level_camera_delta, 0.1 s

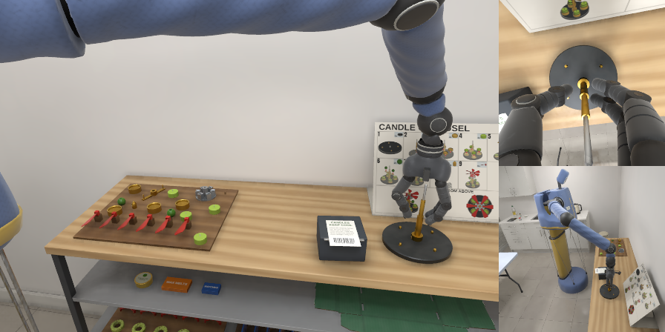R 438 543 838, 0 100 0, 92 0 -40, 32, tips 0 -28 176, 15 27 178, -15 27 178. Base. Camera 638, -2 41 91, 100 5 0

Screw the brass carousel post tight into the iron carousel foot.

R500500500500501500485t500517499i500500500m500488500 B500500500
